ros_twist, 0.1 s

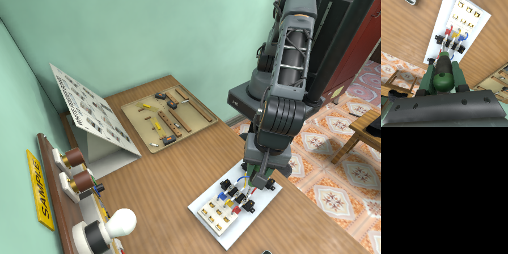R 474 304 1010, 2 0 -100, 65 -76 1, 31. Base. Camera 796 447 1484, -41 -56 -72, -81 58 0

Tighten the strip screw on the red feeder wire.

twist: {linear: {x: -0.004, y: 0.004, z: 0.000}, angular: {x: 0.00, y: 0.01, z: -2.16}}
gripper: {position: 0.022}
cmd_vel: {linear: {x: 0.000, y: 0.000}, angular: {z: 0.00}}
